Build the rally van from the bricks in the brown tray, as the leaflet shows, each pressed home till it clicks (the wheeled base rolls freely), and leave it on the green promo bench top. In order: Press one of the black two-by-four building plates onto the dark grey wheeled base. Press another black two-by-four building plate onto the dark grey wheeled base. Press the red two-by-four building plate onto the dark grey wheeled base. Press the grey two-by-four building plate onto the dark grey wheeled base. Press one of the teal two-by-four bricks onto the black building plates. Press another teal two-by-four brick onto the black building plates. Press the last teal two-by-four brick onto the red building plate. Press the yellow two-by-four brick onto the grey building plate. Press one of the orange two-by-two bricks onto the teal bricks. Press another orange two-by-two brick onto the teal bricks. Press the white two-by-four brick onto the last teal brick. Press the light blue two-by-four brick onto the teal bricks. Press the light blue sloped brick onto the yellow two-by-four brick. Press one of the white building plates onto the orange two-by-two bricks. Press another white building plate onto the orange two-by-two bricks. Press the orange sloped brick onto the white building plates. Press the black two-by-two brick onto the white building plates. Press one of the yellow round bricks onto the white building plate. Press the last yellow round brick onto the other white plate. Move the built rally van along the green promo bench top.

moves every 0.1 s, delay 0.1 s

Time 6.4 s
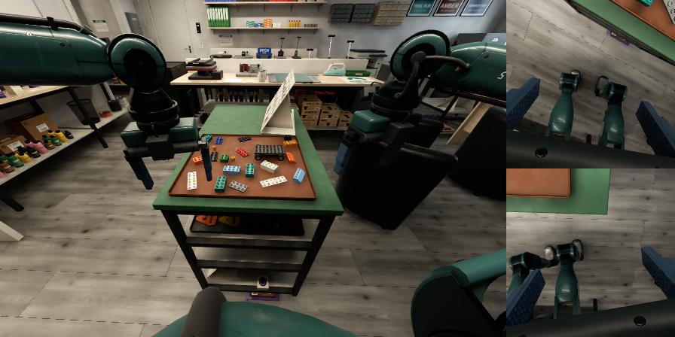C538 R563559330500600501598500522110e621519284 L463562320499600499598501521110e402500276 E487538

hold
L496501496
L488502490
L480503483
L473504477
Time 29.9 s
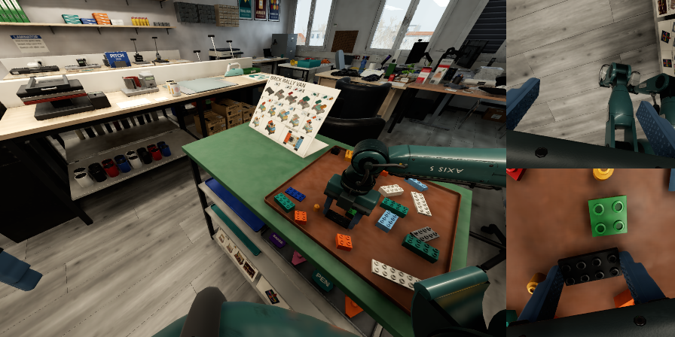C538 R562603328500600500574500433062e623534286 L407570272500600500598500521110e367538212 E487538

R511464514
R522476528499502499500
R532492539
R537501545500502500500
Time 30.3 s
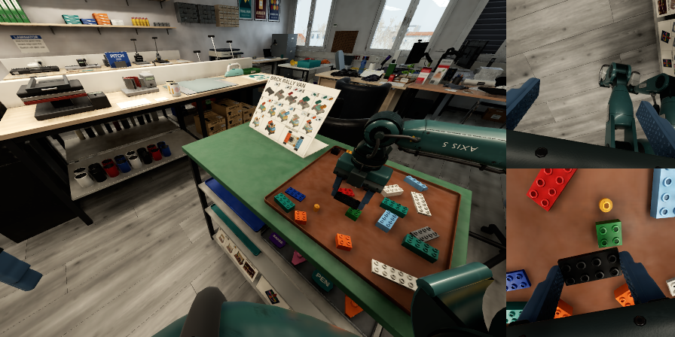C538 R569591337500600500573500432062e624532285 L407570272500600500598500521110e367538212 E487538

R538503546501502500500
R538503546501502499500
R537503546501503499500e487493519
R535503543
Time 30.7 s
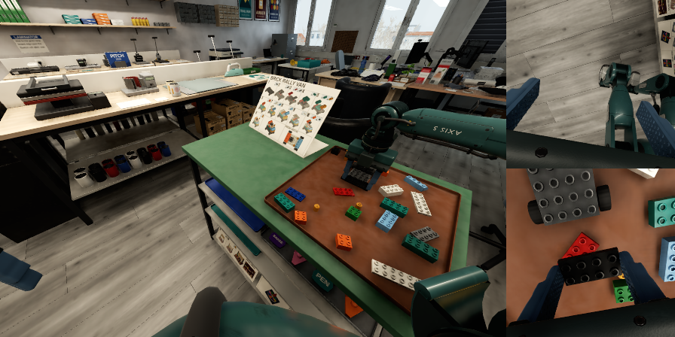C538 R585592356499600499571500430062e621531289 L407570272500600500598500521110e367538212 E487538

R532502539501502499500
R525502530
R517501520501501499500
R509501510
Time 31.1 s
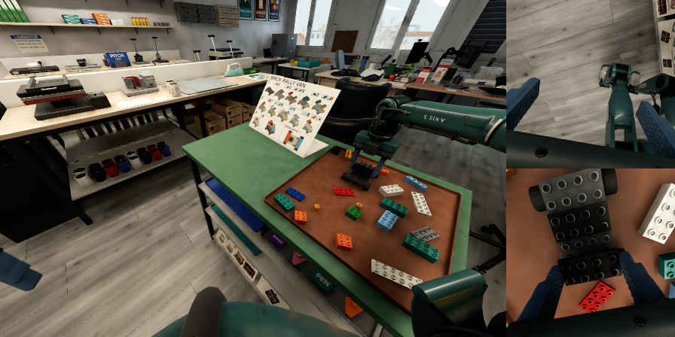C538 R597593371499600499569500428062e615530297 L407570272500600500598500521110e367538212 E487538

hold
hold
hold
R500504500
R500508500
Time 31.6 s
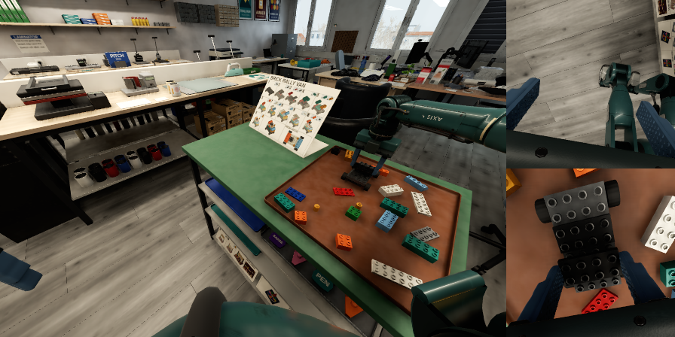C538 R598593372500600500569500428062e614530299 L407570272500600500598500521110e367538212 E487538

R500508500
R500506500
R500505500
R500506500
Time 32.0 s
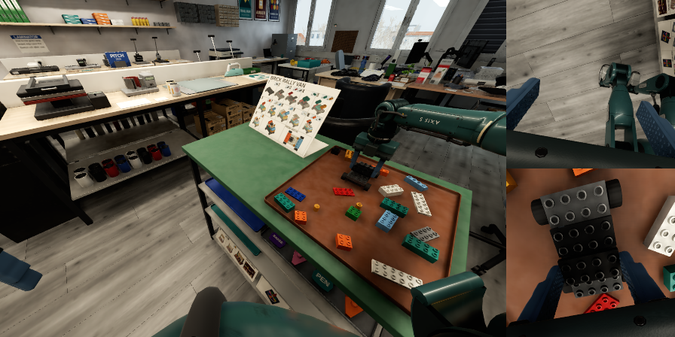C538 R598596372500600500569500427062e614531299 L407570272500600500598500521110e367538212 E487538

R500508500
R500511500
R500516500499499500500
R501520500498499501500
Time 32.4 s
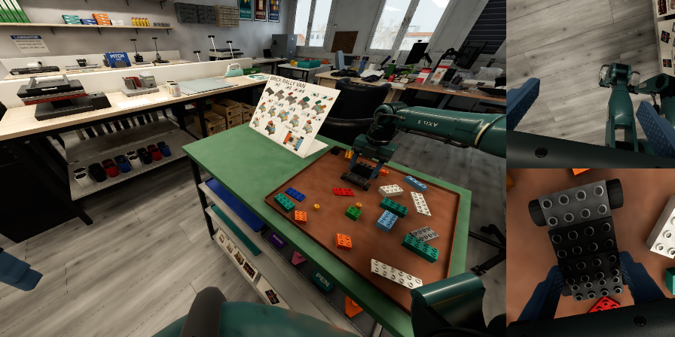C538 R599597373500600501569500427062e614532300 L408570272500600500598500521110e367538213 E487538

R501518500
hold
R500518499499500500500
hold
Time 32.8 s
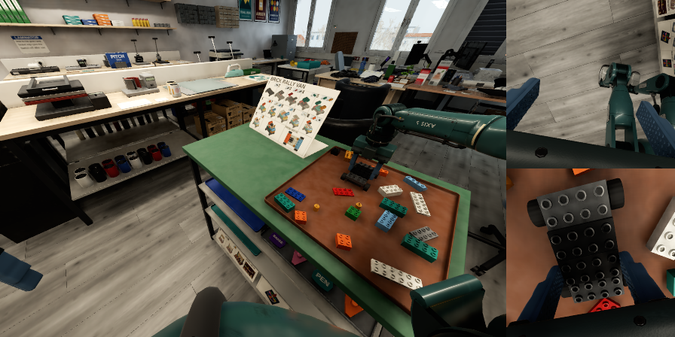C538 R599598373500600500569500428062e613532301 L408571273500600501598500521110e368538213 E487538

hold
R501518500
R501517500
R501510500
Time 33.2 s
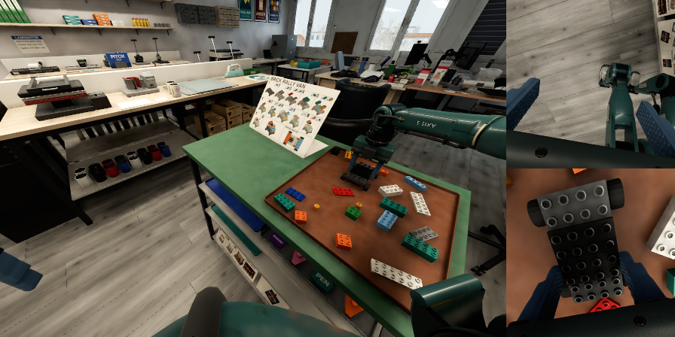C538 R599598373500600500569500428062e614532301 L408571272500600501598500521110e368538213 E487538

R500502500500500500510
R500501500
hold
hold
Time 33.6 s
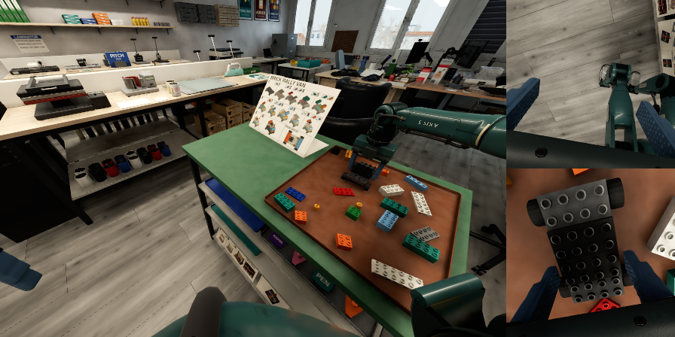C538 R598598372500600500569500428072e614532299 L407570272500600500598500521110e367537212 E487538

R500497500
R500490500
R498482498500498500500
R487482490500488500500
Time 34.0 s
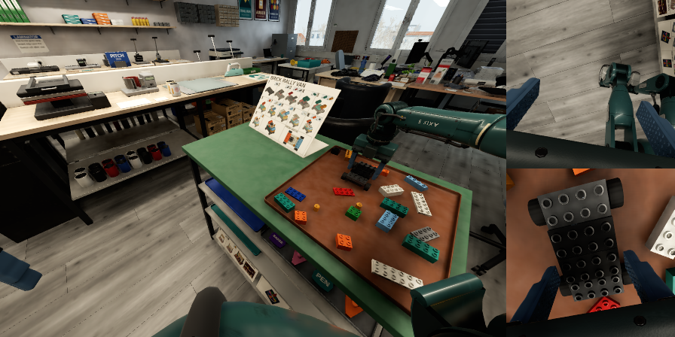C538 R598596372500600500569500428072e614531299 L407570272500600500598500521110e367537212 E487538

R476488482500477500500e507493490
R470495477500471500500
R468500474499469500500
R468502475499469500500
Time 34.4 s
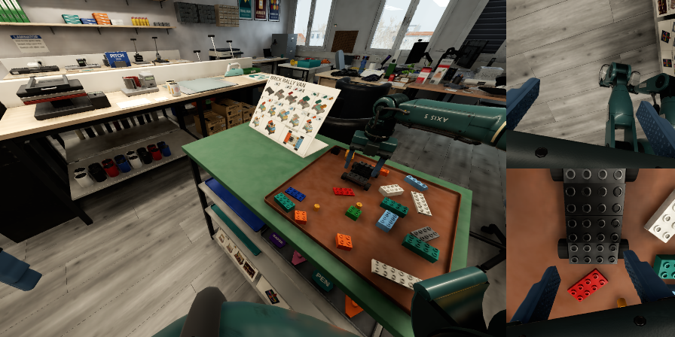C538 R590590366500600501587500450072e617529295 L407570272500600500598500521110e367537212 E487538

R472503478499472500500
R481508485499481501500
R491513492499491501500
R497511497
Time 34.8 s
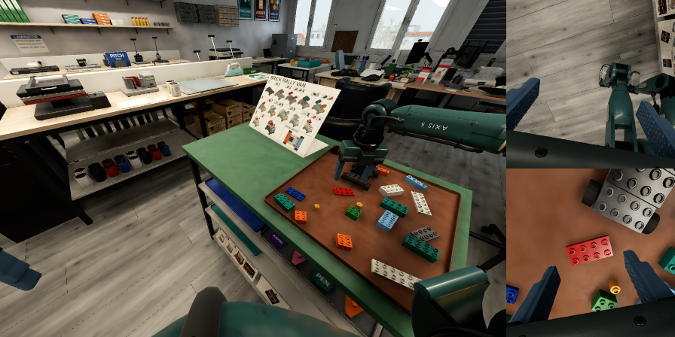C538 R579592356501600500599499488072e618530293 L407570272500600500598500521110e367537212 E487538

hold
R500500500500500500500
hold
R500501500
R501507501
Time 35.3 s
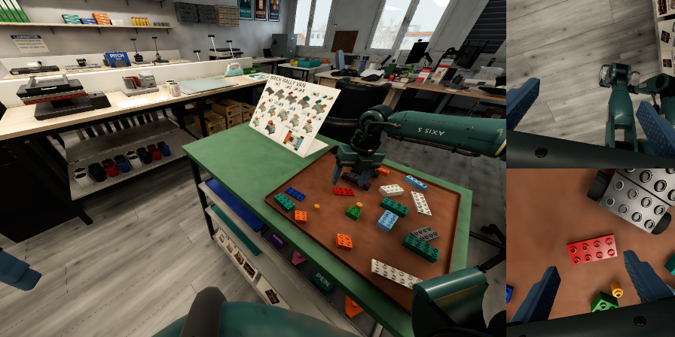C538 R578595356500600500600500490072e618531293 L407570272500600500598500521110e367537212 E487538

R502513501
R502517501500499500500
R502518500
R501517500
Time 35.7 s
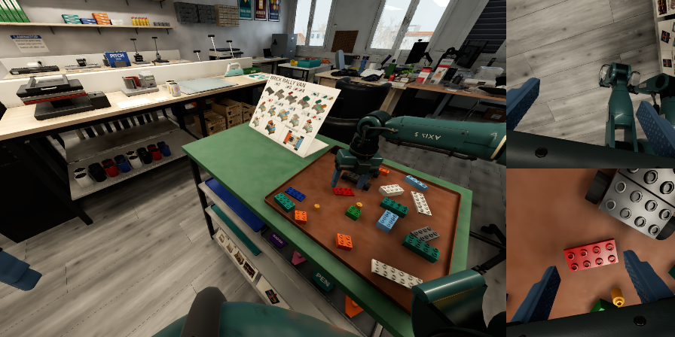C538 R578599356500600500600500491072e618532294 L407570272500600500598500521110e367537212 E487538

R500514500
R500508500
hold
R500500500
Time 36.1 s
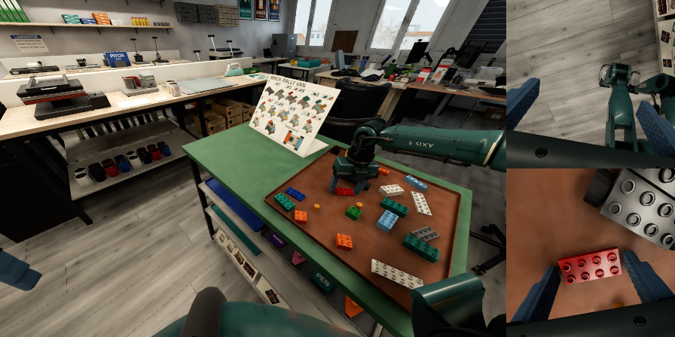C538 R578605356500600500600500491072e618533294 L407570272500600500598500521110e367537212 E487538

R500500500500500500460
R500500500500500500460
R500500500500500500460
R500500500500500500460
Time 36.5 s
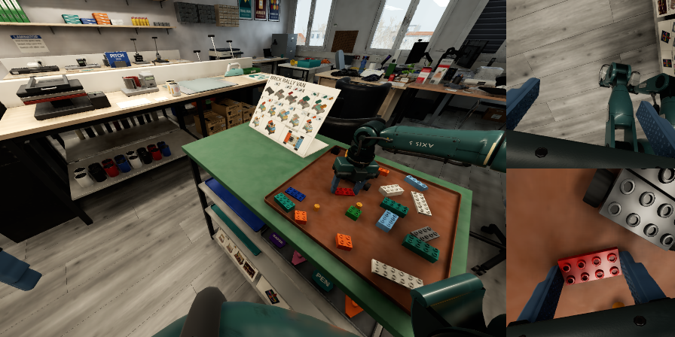C538 R578605356500600500600500491063e618533294 L407570272500600500598500521110e367537212 E487538

R500500500500500500490
R500500500500500500490
R500500500500500500490
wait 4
R500491500e500494499
R501479501500501500500
R505467506500504500500
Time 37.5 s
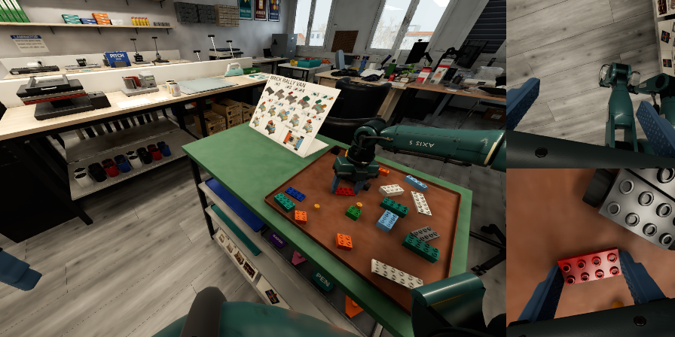C538 R579604356500600500600500491062e618532294 L407570272500600500598500521110e367537212 E487538

R513463512500509500500
R526473523500517500500
R539488533500525499500
R544496538500528499500
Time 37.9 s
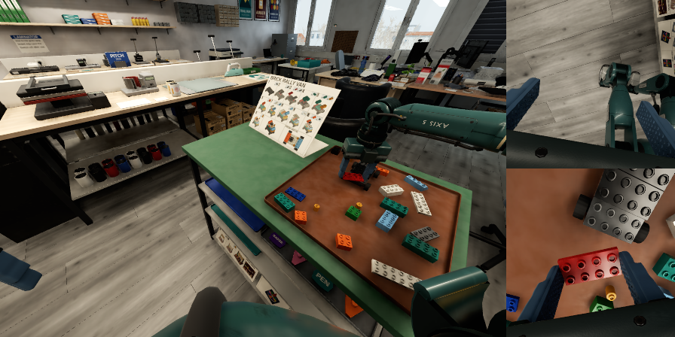C538 R585590362500600500597500477062e618529294 L407570272500600500598500521110e367538212 E487538

R545497539501529499500
R542498536501527499500e478499522
R538499532501524499500e474500524
R526505522501516499500
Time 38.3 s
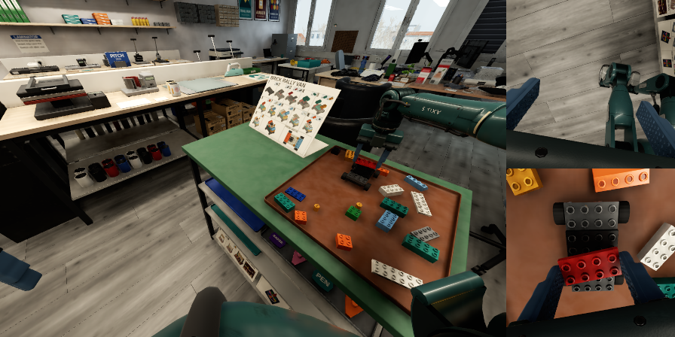C538 R603589377499600499580500439062e610529303 L407570272500600500598500521110e367538212 E487538

R512512511501508499500
R505511504
hold
hold
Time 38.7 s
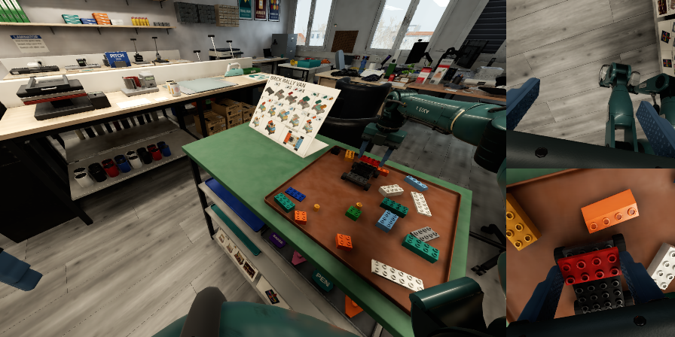C538 R610593383500600500569500428062e604532309 L407570272500600500598500521110e367538212 E487538

hold
R499505500
R499509500
R499509500500500499500
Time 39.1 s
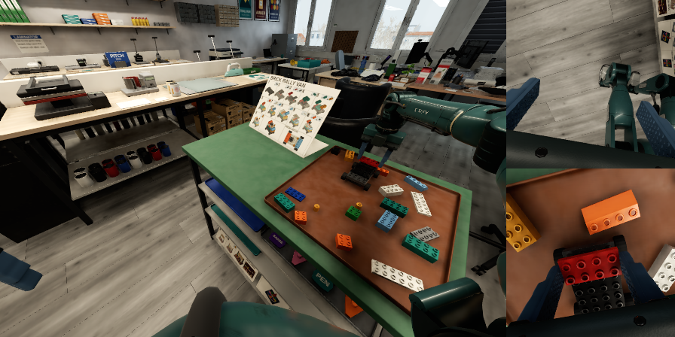C538 R610594383500600500569500428062e604532309 L407570272500600500598500521110e367538212 E487538

R500506500
R500505500
R500505500
R500508500
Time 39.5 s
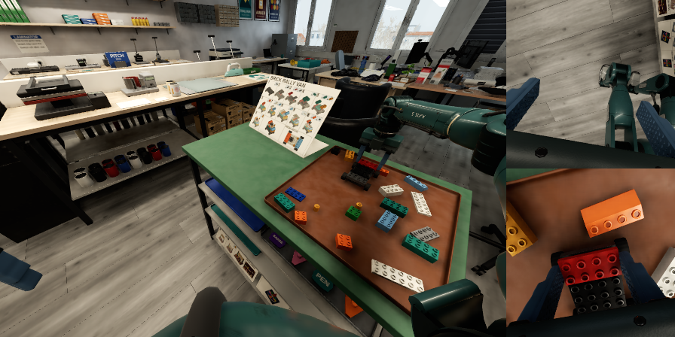C538 R610597383501600500569500428062e604533309 L407570272500600500598500521110e367538212 E487538

R500512500499500501500
R500517500
R500521500498500500500
R500520500
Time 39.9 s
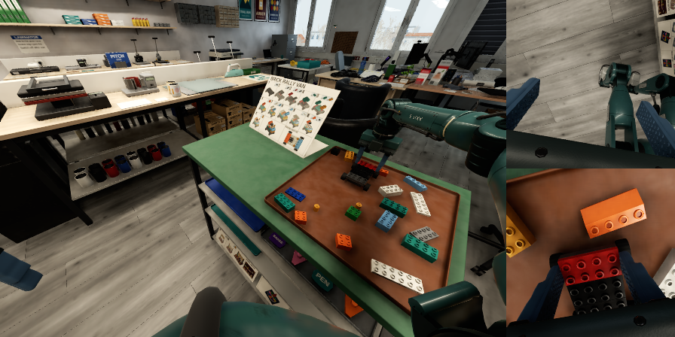C538 R610598384500600500569500428063e604535310 L408571272500600501598500521110e367538213 E487538

hold
hold
hold
R501510500499500500500
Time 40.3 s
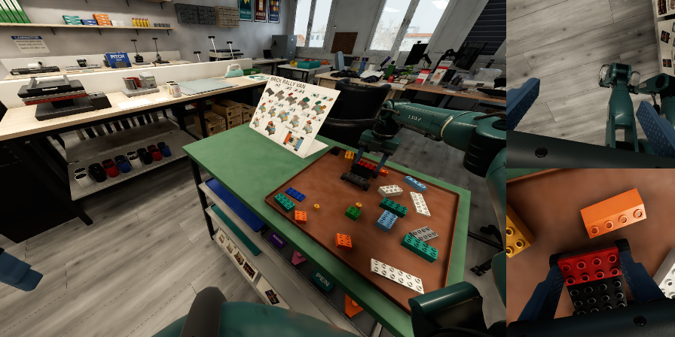C538 R610598384500600500569500428063e603535311 L408571273500600501598499521110e368538213 E487538

R501503500500500500510
R500501500
hold
hold
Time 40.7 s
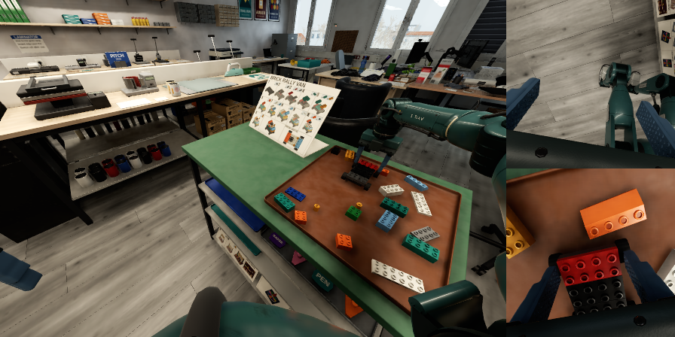C538 R610598383500600500569500428073e604534309 L407570272500600500598500521110e367538212 E487538

R500497500
R501489500
R501482498500503500495
R501483486500513500500
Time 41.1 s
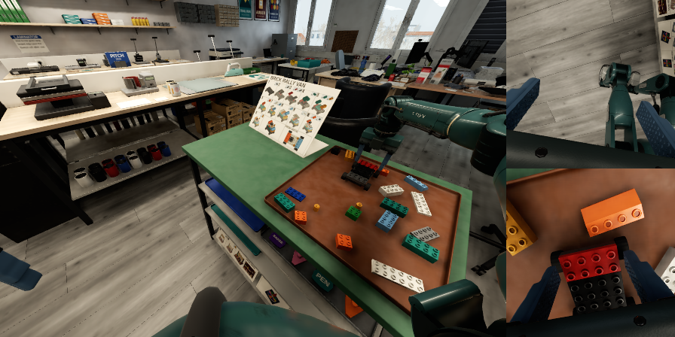C538 R610595383500600500569500427073e604533309 L407570272500600500598500521110e367538212 E487538

R502490473500523500500
R503497465500529500500
R503501462500533500500
R503503461500534500500
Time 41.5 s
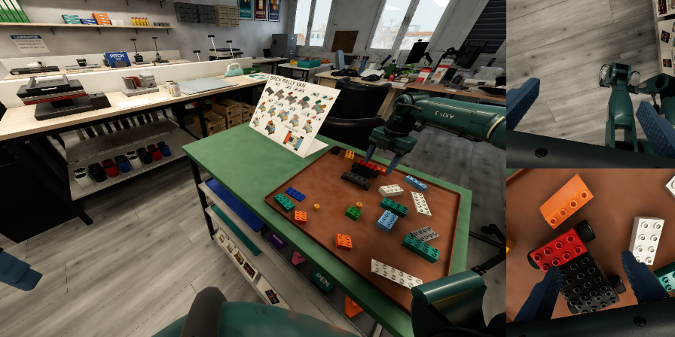C538 R611591372501600500540500408068e614530299 L407570272500600500598500521110e367538212 E487538

R502503461500534501500
R502503462500534501500
R503503462500534500500
R503503461500534500500
